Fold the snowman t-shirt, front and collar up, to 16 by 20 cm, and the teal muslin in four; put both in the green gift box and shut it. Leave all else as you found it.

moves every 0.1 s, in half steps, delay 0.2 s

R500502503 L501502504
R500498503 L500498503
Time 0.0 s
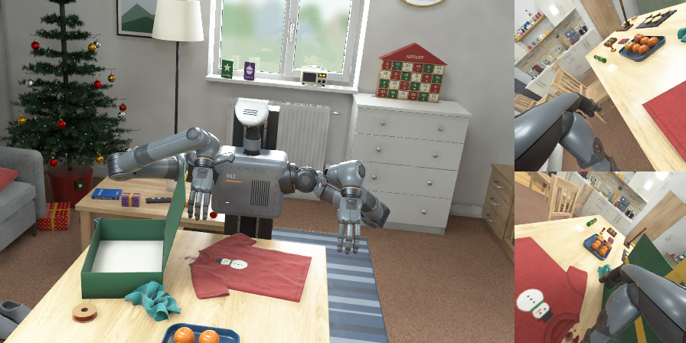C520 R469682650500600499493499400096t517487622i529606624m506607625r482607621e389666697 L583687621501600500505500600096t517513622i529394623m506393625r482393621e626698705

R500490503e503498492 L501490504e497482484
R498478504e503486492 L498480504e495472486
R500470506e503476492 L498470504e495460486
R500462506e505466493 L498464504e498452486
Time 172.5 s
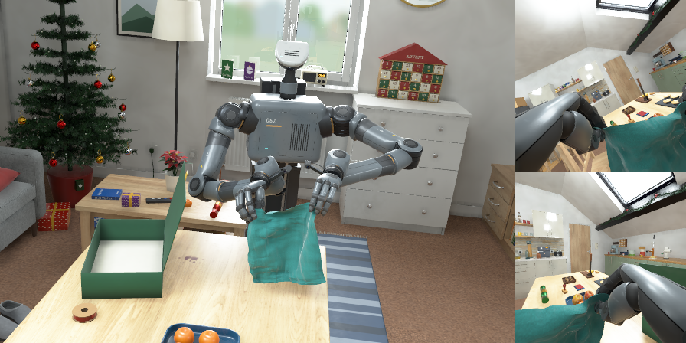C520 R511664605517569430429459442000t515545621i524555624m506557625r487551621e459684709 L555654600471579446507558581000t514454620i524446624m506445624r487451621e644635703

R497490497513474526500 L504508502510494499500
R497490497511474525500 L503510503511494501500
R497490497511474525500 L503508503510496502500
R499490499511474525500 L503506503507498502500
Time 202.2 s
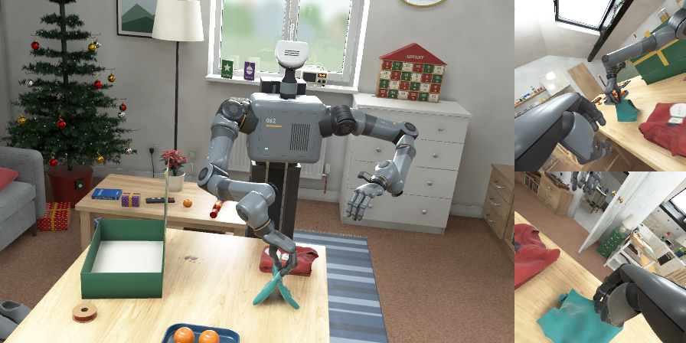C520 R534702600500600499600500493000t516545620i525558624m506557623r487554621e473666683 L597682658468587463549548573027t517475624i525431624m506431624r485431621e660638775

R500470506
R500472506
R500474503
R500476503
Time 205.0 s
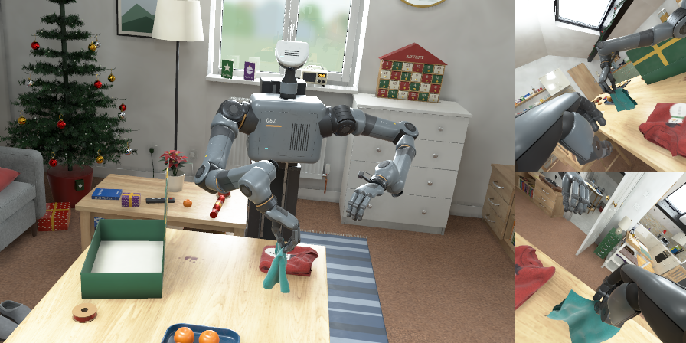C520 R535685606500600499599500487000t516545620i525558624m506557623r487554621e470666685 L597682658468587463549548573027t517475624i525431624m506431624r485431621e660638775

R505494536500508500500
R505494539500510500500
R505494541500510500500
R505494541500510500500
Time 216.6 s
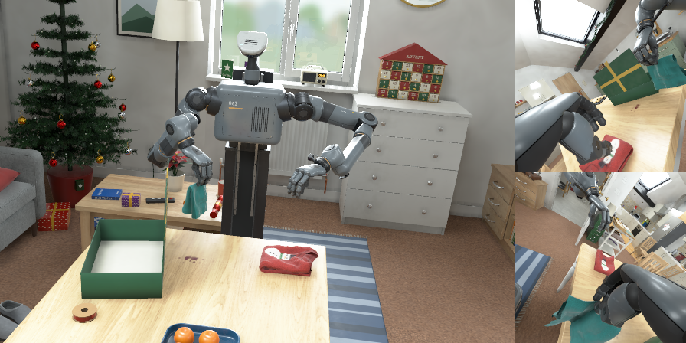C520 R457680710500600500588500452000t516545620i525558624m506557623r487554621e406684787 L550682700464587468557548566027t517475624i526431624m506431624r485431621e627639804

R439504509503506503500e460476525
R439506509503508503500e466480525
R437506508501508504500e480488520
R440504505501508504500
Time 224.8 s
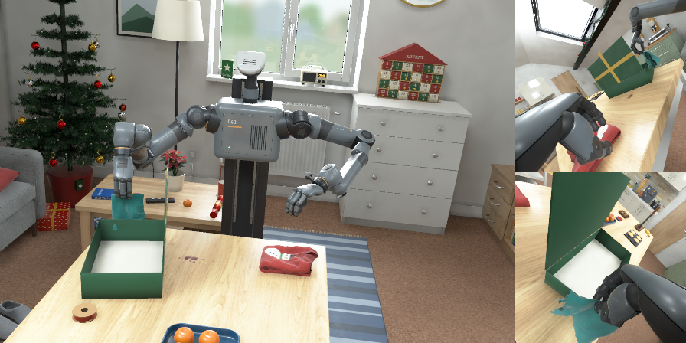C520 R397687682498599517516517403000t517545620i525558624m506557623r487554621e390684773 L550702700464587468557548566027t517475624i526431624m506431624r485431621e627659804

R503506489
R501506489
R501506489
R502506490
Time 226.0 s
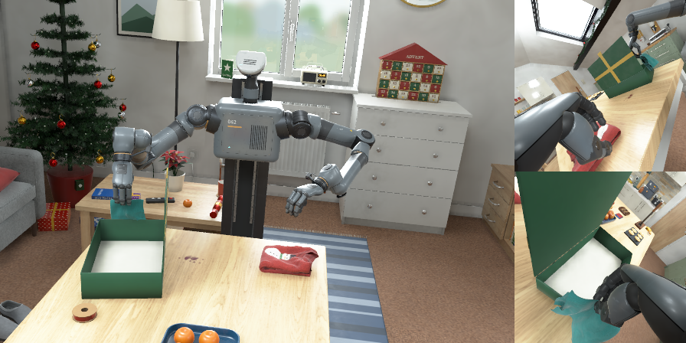C520 R398690675497598519514519403000t517545620i525558624m506557623r487554621e391682768 L550702700464587468557548566027t517475624i525431624m506431624r485431621e627659804

R502506490
R502508490501500501500
R502508490
R502508490
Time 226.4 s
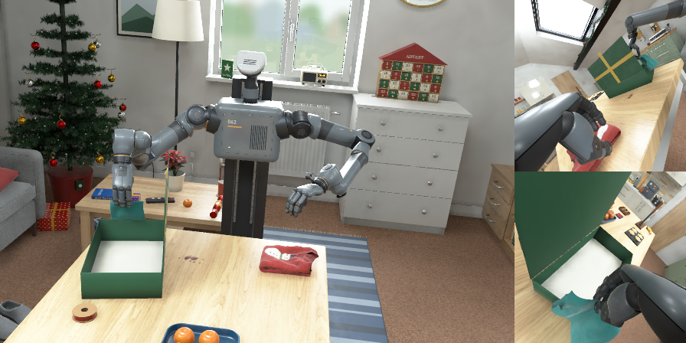C520 R399691673497598519514520403000t517545620i525558624m506557623r487554621e392682766 L550702700464587468557548566027t517475624i526431624m506431624r485431621e627659804

R502508490501500499500
R503508492
R503508492
R500510492
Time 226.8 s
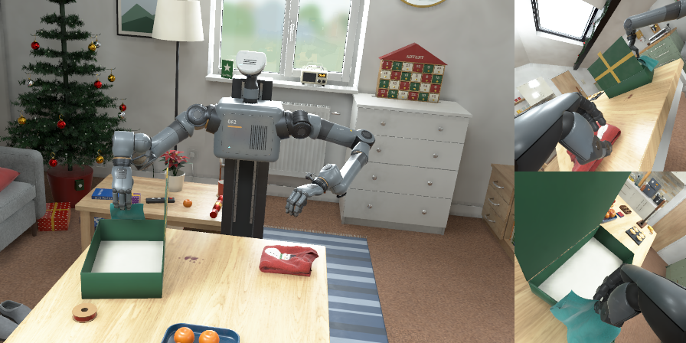C520 R399692671497598520514520403000t517545620i525558624m506557623r487554621e393681764 L550702700464587468557548566027t517475624i526431624m506431624r485431621e627659804

R500510492501500501500
R503510492
R503508492
R500508492501502499500
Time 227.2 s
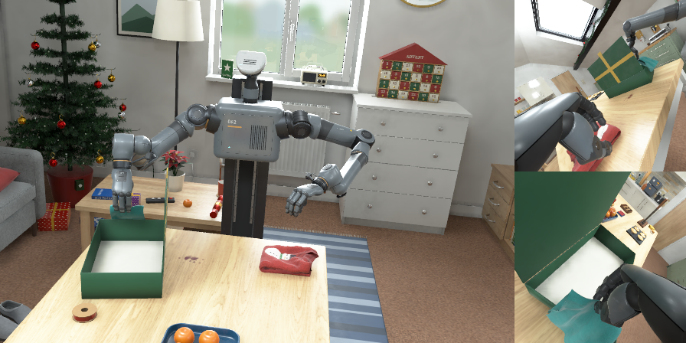C520 R400694669497598521514521403000t517545620i525558624m506557623r487554621e394681763 L550702700464587468557548566027t517475624i526431624m506431624r485431621e627659804

R500510492
R502512493
R502510493501500501500
R502508493
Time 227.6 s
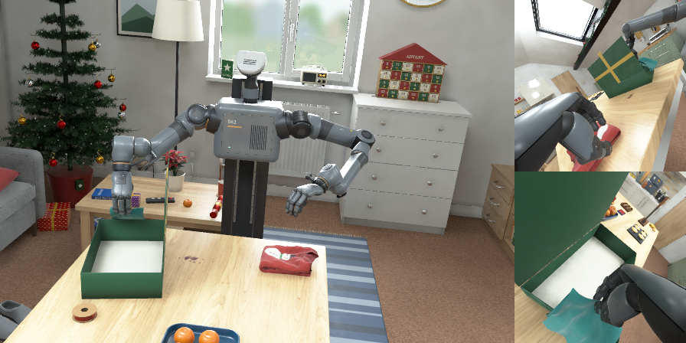C520 R400696667497598522513522403000t517545620i525558624m506557623r487554621e394681762 L550702700464587468557548566027t517475624i526431624m506431624r485431621e627659804

R502510490
R502512490
R502510493
R502510493
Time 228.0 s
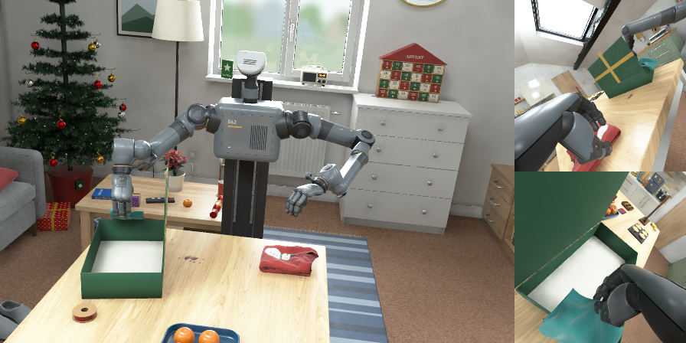C520 R400697665497597522513523403000t517545620i525558624m506557623r487554621e395681760 L550702700464587468557548566027t517475624i526431624m506431624r485431621e627659804

R502510493
R502510493
R502510493
R502510493503498500500
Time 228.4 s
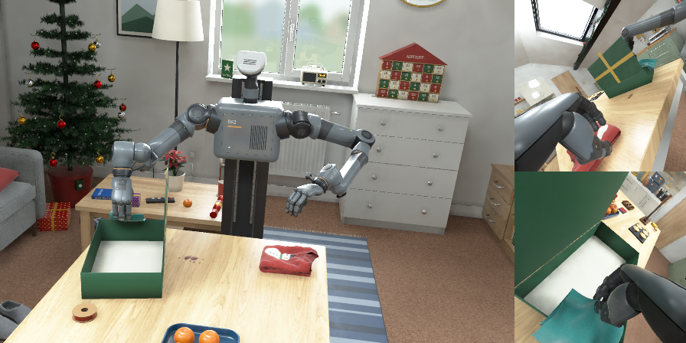C520 R401699664497597522513523403000t517545620i525558624m506557623r487554621e396681759 L550702700464587468557548566027t517475624i526431624m506431624r485431621e627659804

R502510493
R502510493
R500510492
R500510492
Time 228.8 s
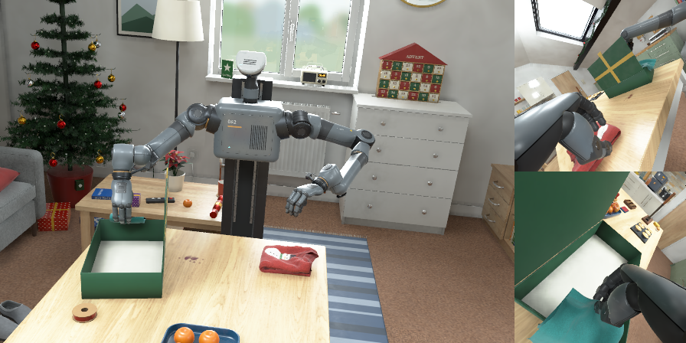C520 R401701662497597524514524404000t517545620i525558624m506557623r487554621e397680758 L550702700464587468557548566027t517475624i526431624m506431624r485431621e627659804

R502512493
R502512493
R502510493
R500510494
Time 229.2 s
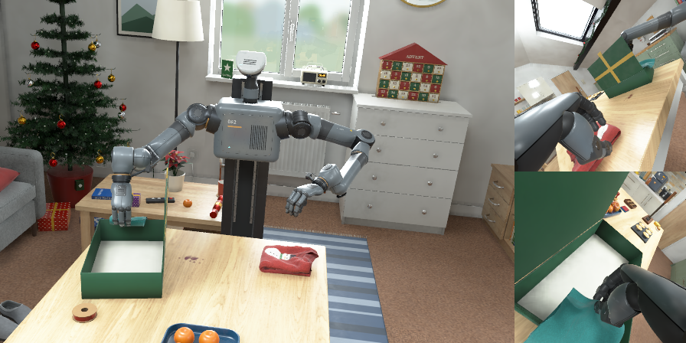C520 R401703660497597524514524404000t517545620i525558624m506557623r487554621e398680757 L550702700464587468557548566027t517475624i525431624m506431624r485431621e627659804

R500512494
R502512493
R502510493
R500510494
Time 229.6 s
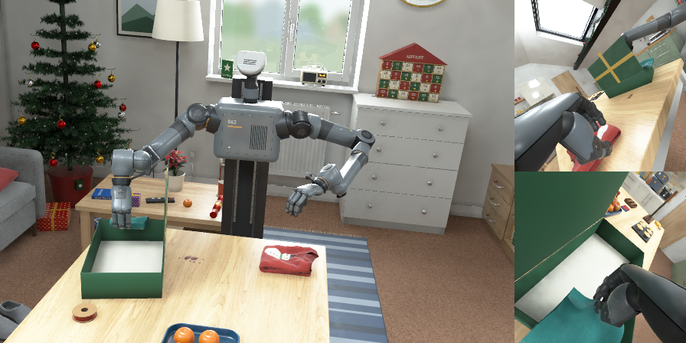C520 R402705659497597524514524404000t517545620i525558624m506557623r487554621e399681756 L550702700464587468557548566027t517475624i526431624m506431624r485431621e627659804

R500510494
R502512493
R502512493
R502510493
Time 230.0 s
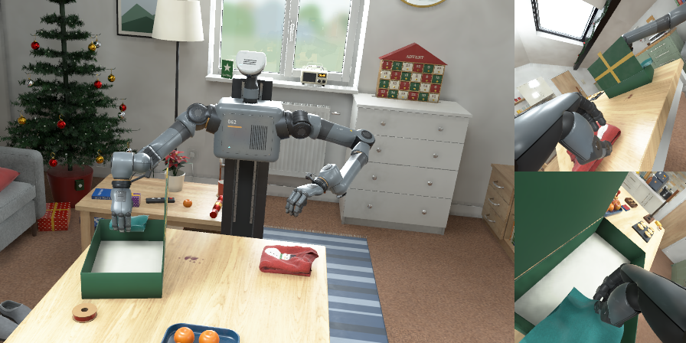C520 R402707657497597524514524404000t517545620i525558624m506557623r487554621e400681755 L550702700464587468557548566027t517475624i526431624m506431624r485431621e627659804

R503510495
R503512495
R500512494
R500510494
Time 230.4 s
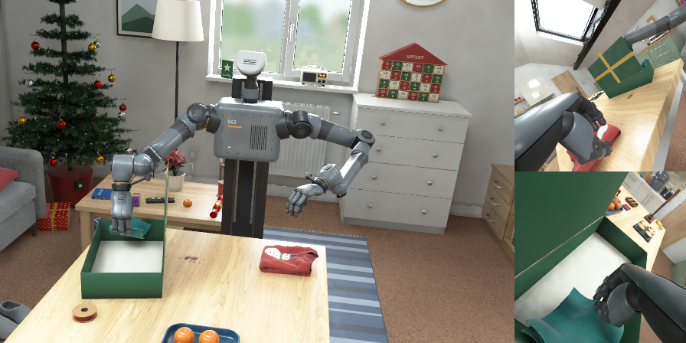C520 R402709656497597524514524404000t517545620i525558624m506557623r487554621e400681754 L550702700464587468557548566027t517475624i526431624m506431624r485431621e627659804

R502510493501500501500
R502512493
R502512493
R502510493
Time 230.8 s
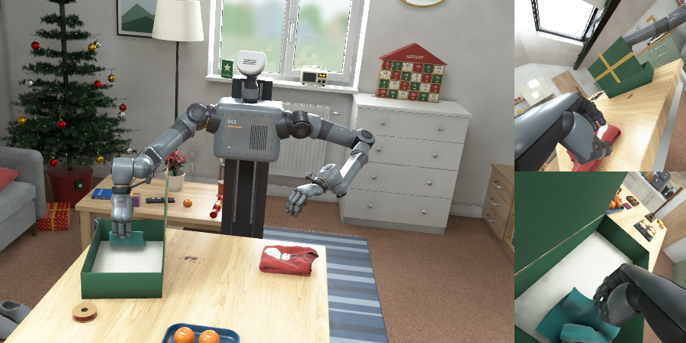C520 R403711654496597524514525404000t517545620i525558624m506557623r487554621e402680753 L550702700464587468557548566027t517475624i526431624m506431624r485431621e627659804

R500510494
R500512494
R502512493
R502510493
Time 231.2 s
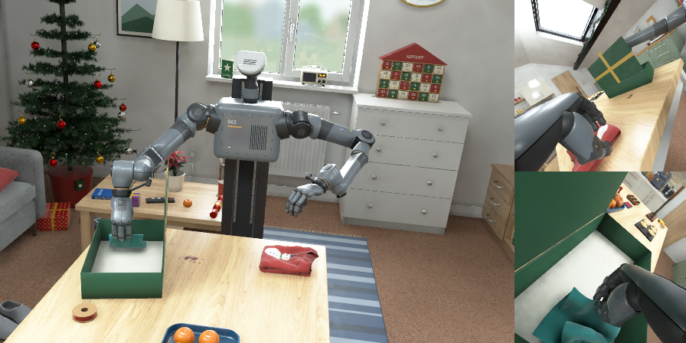C520 R403713653496597524514525404000t517545620i525558624m506557623r487554621e403680752 L550702700464587468557548566027t517475624i526431624m506431624r485431621e627659804

R502510493
R500510494
R500512494
R502510493
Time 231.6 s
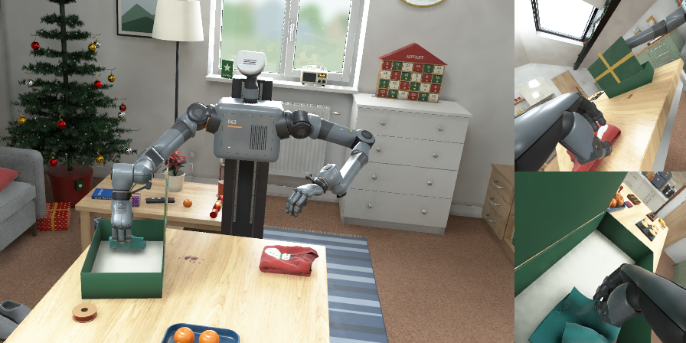C520 R403715652496597524514525404000t517545620i525558624m506557623r487554621e404680751 L550702700464587468557548566027t517475624i526431624m506431624r485431621e627659804

R502510493
R502510493
R502512493
R502512493
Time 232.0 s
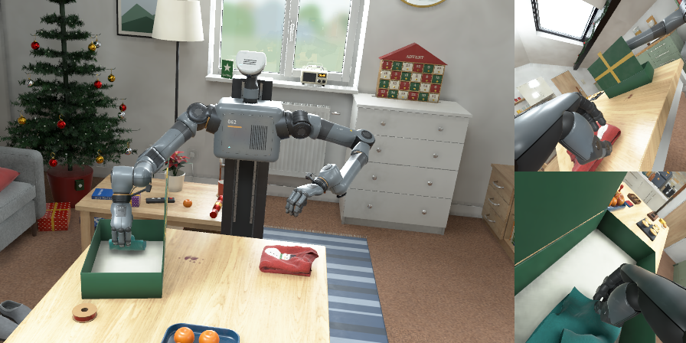C520 R403717650496597524514525404000t517545620i525558624m506557623r487554621e405680749 L550702700464587468557548566027t517475624i526431624m506431624r485431621e627659804

R500512494
R502510493
R500510492
R499510493
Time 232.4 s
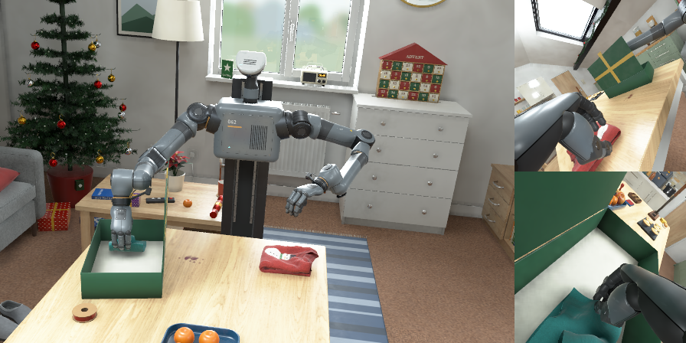C520 R404719649496597524514525404000t517545620i525558624m506557623r487554621e406680748 L550702700464587468557548566027t517475624i526431624m506431624r485431621e627659804

R502508496
hold
R500502500
hold
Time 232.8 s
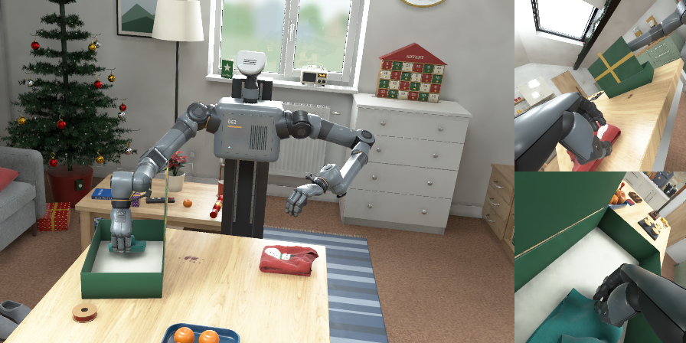C520 R404720647496597524514524404000t517545620i525558624m506557623r487554621e407679747 L550702700464587468557548566027t517475624i526431624m506431624r485431621e627659804

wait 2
R499504499
R500506497
R502508496
R502510496
R502512496
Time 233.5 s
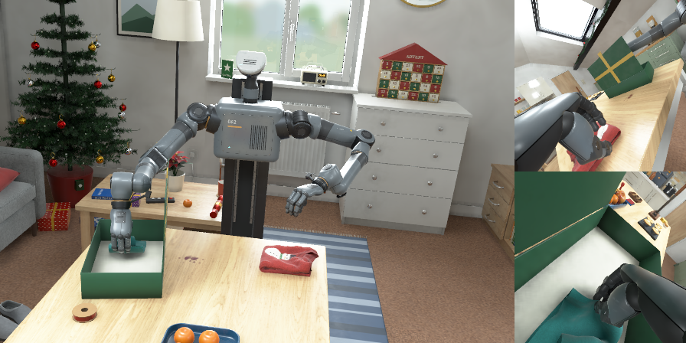C520 R404721647496597524514524404000t517545620i525558624m506557623r487554621e407679747 L550702700464587468557548566027t517475624i525431624m506431624r485431621e627659804

R502512496
R500512494
R500510494
R499510496
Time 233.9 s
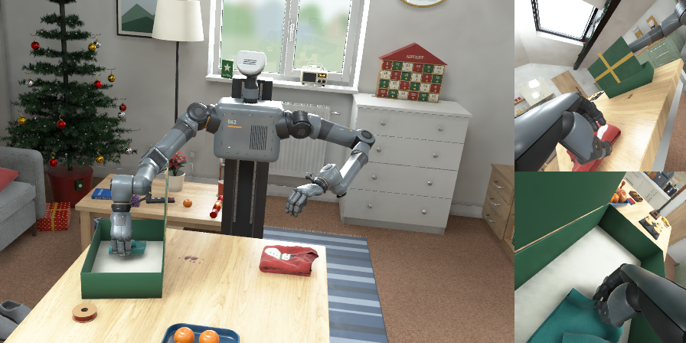C520 R404723646496597524514525404000t517545620i525558624m506557623r487554621e408679746 L550702700464587468557548566027t517475624i526431624m506431624r485431621e627659804

R500510497
hold
hold
hold
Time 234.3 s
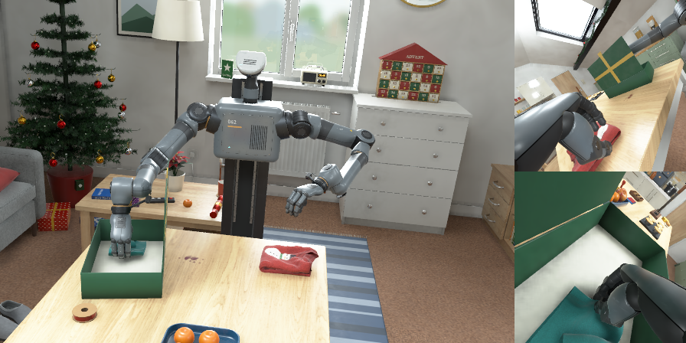C520 R404724645496597524514524404000t517545620i525558624m506557623r487554621e409679745 L550702700464587468557548566027t517475624i526431624m506431624r485431621e627659804

hold
R499502499t503514494i499487495m500496498
R500502497499500499500t502510496i499489497m500497499
R502502496t501505498i499492497m500498499r500502500
R500502497497500500500t500495501i500498499m500502500r500505500
R500500497494500500500t500486503i500505500m500506501r499508500
R500500497t500488503i500503500m500504501
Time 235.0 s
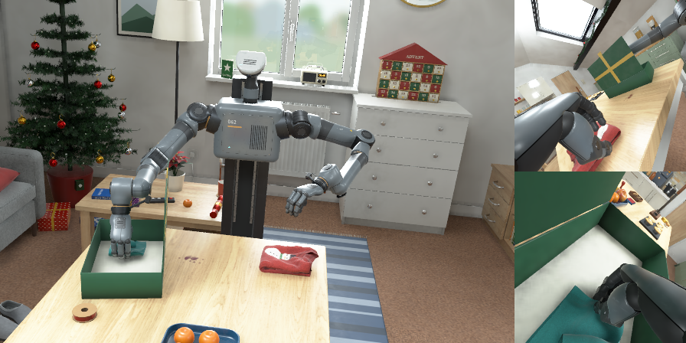C520 R404724645497597523514524404000t517544621i525558624m506557623r487554621e409679745 L550702700464587468557548566027t517475624i526431624m506431624r485431621e627659804

R499500496496500498500t500486502i501508501m500507501r499508500
R500500494494500500500t500495501i500503501m500503501r500504500
R500500494494500500500t500494500i501506500m500506500r499506500
R500498494494500500500t500499500i500502500m500502500r500502500
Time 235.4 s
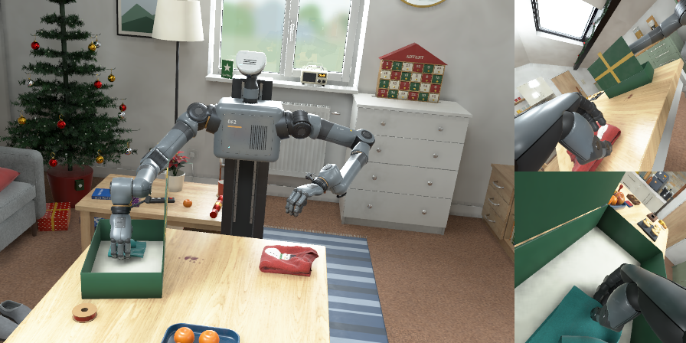C520 R404724644497598519514520403019t517529624i525564625m506564625r486564621e409680746 L550702700464587468557548566027t517475624i525431624m506431624r485431621e627659804

R502498496494500500500t500496500i500505500m500505500r500504500
R502498496493500498500t500498500i500502500m500502500r500502500
R499498496493500498500t500496500i500503500m500503500r500504500
R499496496494500500500t500498500r500502500
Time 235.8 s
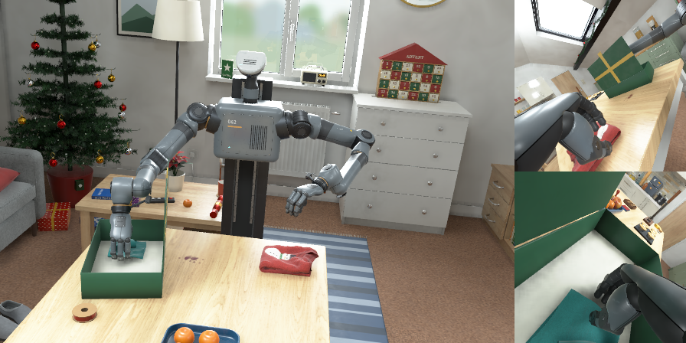C520 R405723643498599515514516402025t517526624i525568625m506568625r486568621e408681748 L550702700464587468557548566027t517475624i526431624m506431624r485431621e627659804

R500494497494500500500t500497500i500502500m500502500r500502500
R500494497493500498500
R501492499493500498500
R500490500
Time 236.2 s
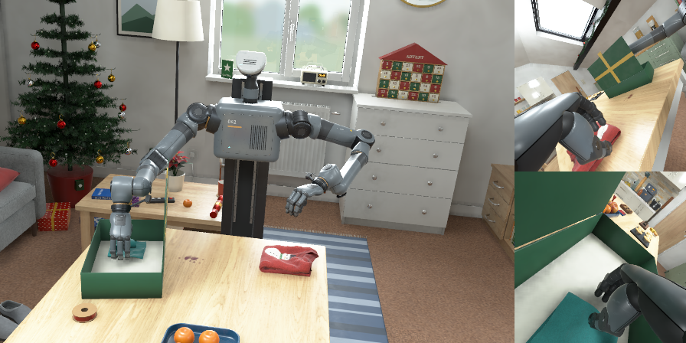C520 R405722642498599511514511402031t517523624i526570625m506570625r485571621e407682749 L550702700464587468557548566027t517475624i526431624m506431624r485431621e627659804

R500490500496500498500
R501490501494500500500
R501490501494500500500
R501488501
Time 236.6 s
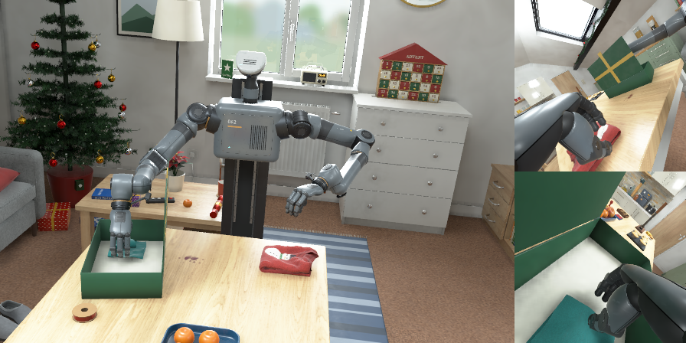C520 R405719641499600506514506401032t517522624i526571625m506571625r485571621e406683751 L550702700464587468557548566027t517475624i526431624m506431624r485431621e627659804

R500486503497500500500
R500486503496500498500
R500488503
R500488503497500500500
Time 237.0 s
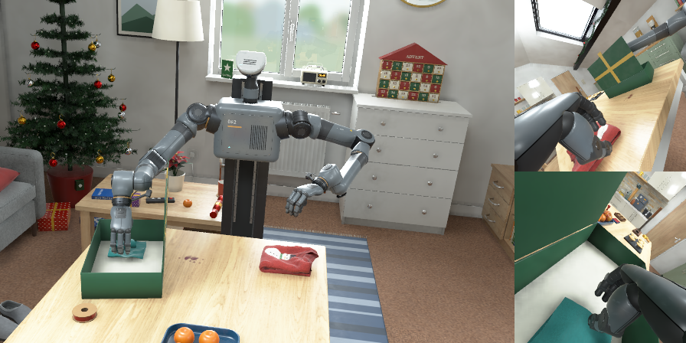C520 R405716642499600503514503401032t517522624i526571625m506571625r485571621e405684752 L550702700464587468557548566027t517475624i525431624m506431624r485431621e627659804

R501488504
R501488504497500500500
R500488503
R500488503
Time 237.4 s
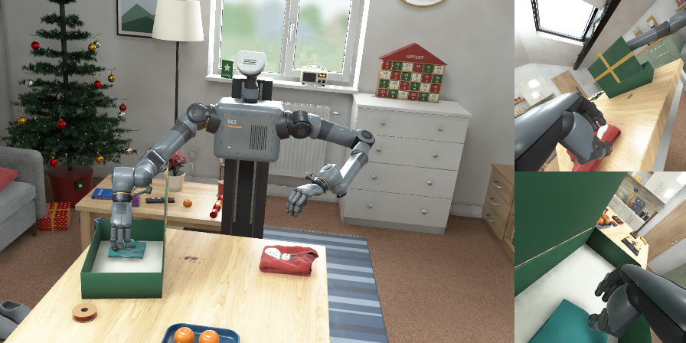C520 R405713643500600501514501401032t517522624i526571625m506571625r485571621e404684754 L550702700464587468557548566027t517475624i526431624m506431624r485431621e627659804

R500488503499500499500
R501490504
hold
hold
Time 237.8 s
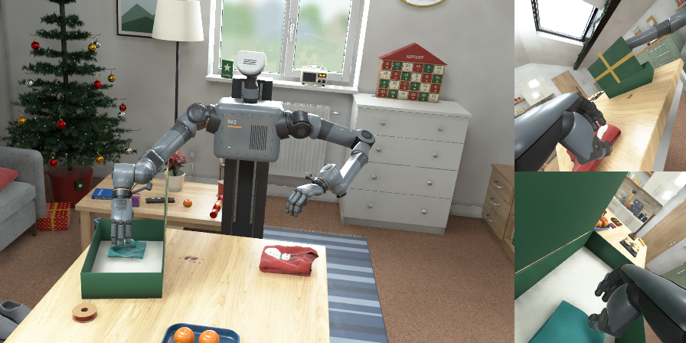C520 R405710643500600500514500401032t517522624i526571625m506571625r485571621e403684754 L550702700464587468557548566027t517475624i526431624m506431624r485431621e627659804

hold
hold
R501502504501498501500
R502502509504494502500
R504502510506492500500t500501500
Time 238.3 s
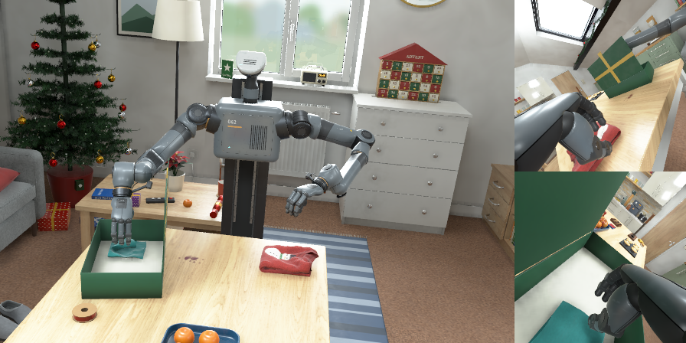C520 R405709644500600500515500401032t517522624i526571625m506571625r485571621e403684754 L550702700464587468557548566027t517475624i526431624m506431624r485431621e627659804

R504502510506492500500
R504502510506492500500
R504502510504492502500r500499500
R504504510505492503500i500499500m500499500
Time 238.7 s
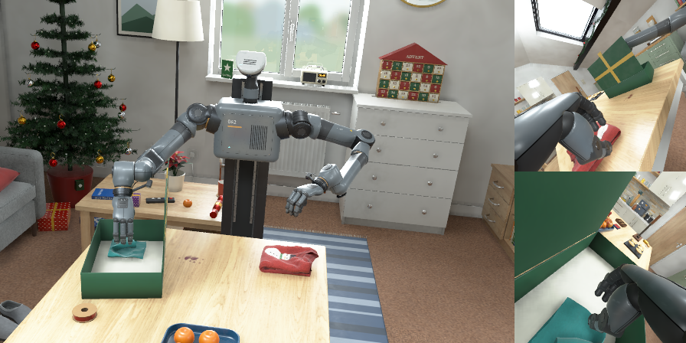C520 R406710646499600504520504402031t517523624i526571625m506571625r485571621e402683754 L550702700464587468557548566027t517475624i526431624m506431624r485431621e627659804

R505504509507492502500
R505504509506490500500
R505504509506490500500t500501500
R504506510507490502500
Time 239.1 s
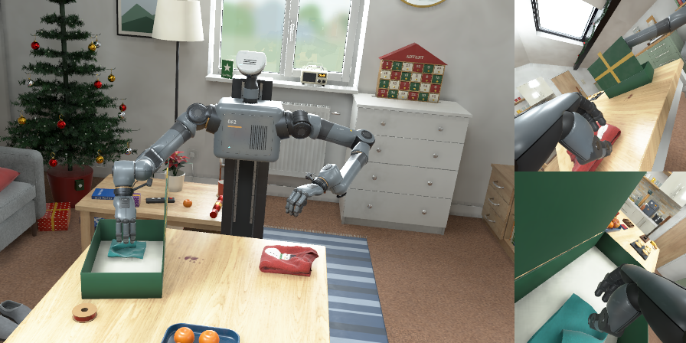C520 R407710648497600508526509404030t517523624i526570625m506570625r485570621e402682754 L550702700464587468557548566027t517475624i526431624m506431624r485431621e627659804

R502506509505490503500
R505506509505490503500
R505506509507490502500i500499500m500499500r500499500
R504506510507490502500
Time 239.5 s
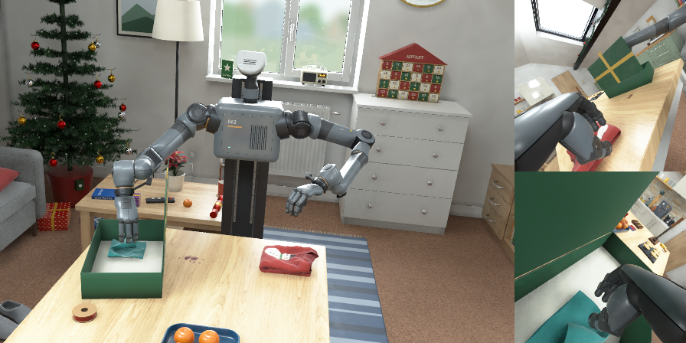C520 R408711651495599513534514407029t517524624i526570625m506570625r485570621e402681753 L550702700464587468557548566027t517475624i526431624m506431624r485431621e627659804

R502506509507488502500
R504506507507488502500
R504506507505488503500
R505508509505486503500
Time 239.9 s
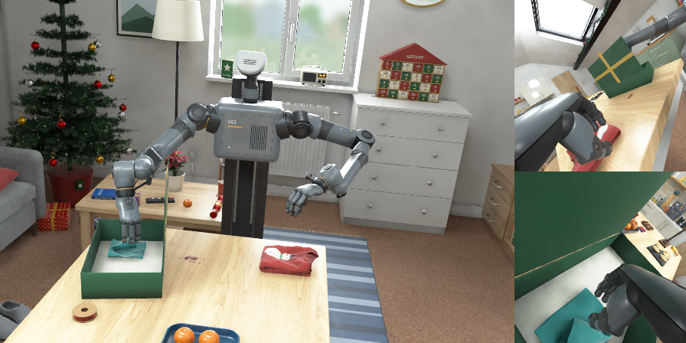C520 R409712653492598517542519411029t517524624i526569625m506569625r485569621e402680752 L550702700464587468557548566027t517475624i526431624m506431624r485431621e627659804

R504510510508484503500t500501500
R504510507507486505500
R504510504507486505500
R503510506507486505500
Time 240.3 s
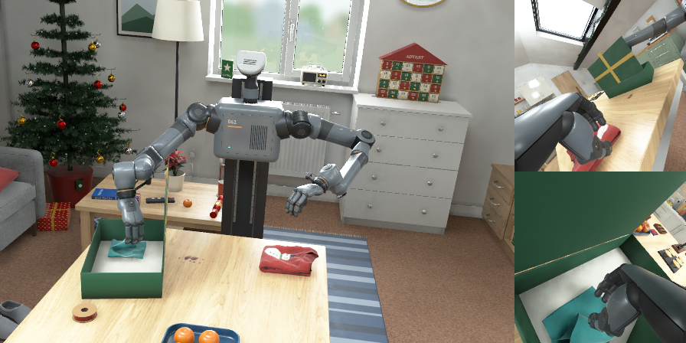C520 R409713655487597521550524417028t517524624i526569625m506569625r485569621e402679751 L550702700464587468557548566027t517475624i526431624m506431624r485431621e627659804

R503512506505486503500
R501512504505488503500
R503512503504490502500
R503512503503490503500
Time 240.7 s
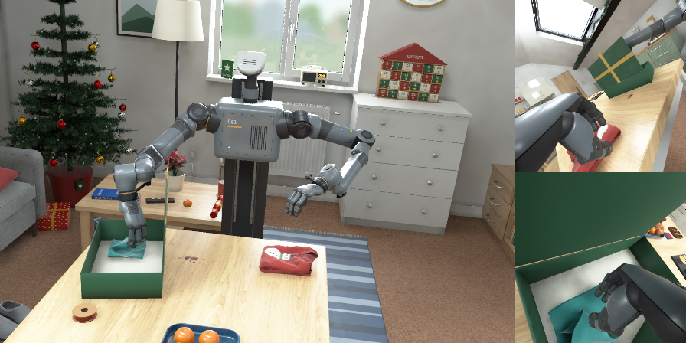C520 R410715656482595524557530424028t517525624i526569625m506569625r485569621e403677749 L550702700464587468557548566027t517475624i525431624m506431624r485431621e627659804

R501514504503490503500
R501512504501492501500
R500512503501492501500
R500514503501494501500
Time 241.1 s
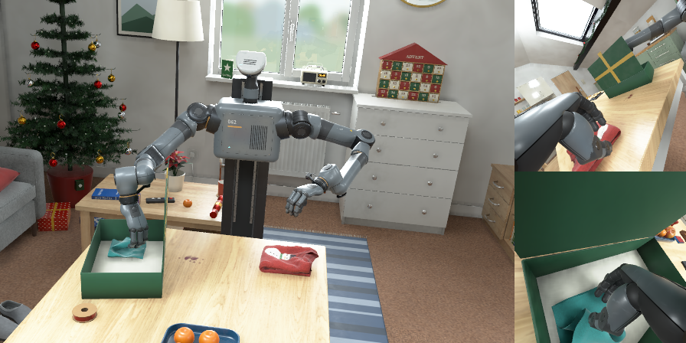C520 R410718657478595524563533429028t517525624i526569625m506569625r485569621e404677748 L550702700464587468557548566027t517475624i526431624m506431624r485431621e627659804

R500514500500496500500
R499514501500496500500
R499512501501496501500
R499514501501496501500
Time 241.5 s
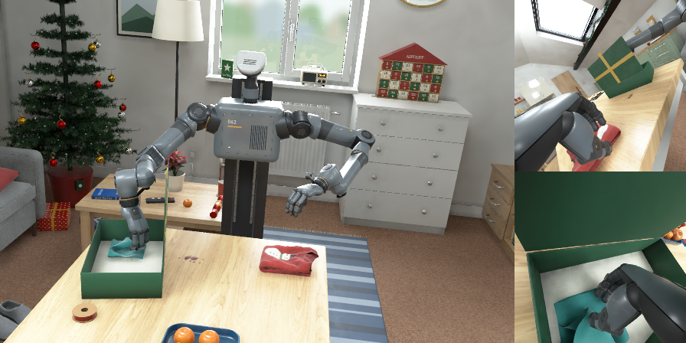C520 R410720657477594524565533432028t517525624i526569625m506569625r485569621e404678748 L550702700464587468557548566027t517475624i526431624m506431624r485431621e627659804

R499510501
R499506501
hold
hold
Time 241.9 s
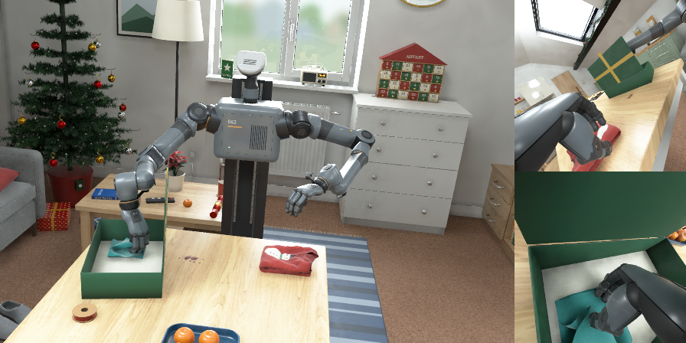C520 R410722657476594524566534434028t517525624i526569625m506569625r485569621e405678748 L550702700464587468557548566027t517475624i525431624m506431624r485431621e627659804

R496502504500498500500
R490504507500496500500
R487504509500496500500
R487504509500494500500
